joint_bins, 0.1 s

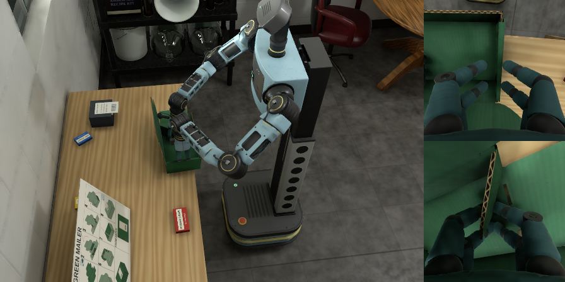R joints 35 22 -61 84 38 -77 157, 473 -79 799, 13 9 -99, -28 -95 -12, 0, tips 19 -9 129, 19 3 127, -19 4 129, -19 -5 130. L joints 50 32 -71 97 57 -90 -27, 444 109 881, 1 0 -100, -7 100 0, 21, tips 19 19 129, 19 -18 129, -19 -18 129, -19 19 129. Torso joints 777. Base. Camera 469 1278 2395, -8 -63 -77, -99 12 1

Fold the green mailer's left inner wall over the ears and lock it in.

128 128 128 128 128 128 128 0 128 128 128 128 128 128 128 128 128 128 128 128 129 125 125 125 128 130 129 64 128 128 129 128 128 128 128 127 129 128 128 128 128 128 128 128
